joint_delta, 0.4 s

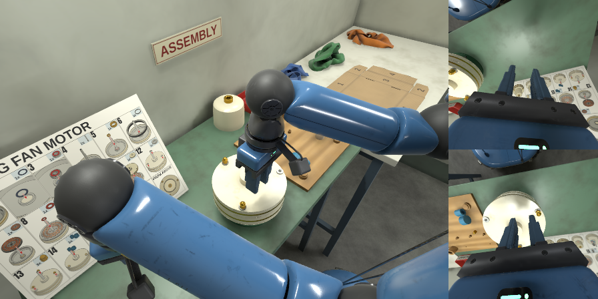R joints -43 14 97 -1 -110 41, 403 82 167, 3 1 -100, -3 100 0, 25. L joints 23 3 112 7 -111 -50, 440 340 176, 13 -7 -99, 50 87 0, 34. Torso joints 788. Base. Camera 198 372 618, 51 -49 -71, -72 -70 -3

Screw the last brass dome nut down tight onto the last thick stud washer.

R560439581499494269500 B500500500
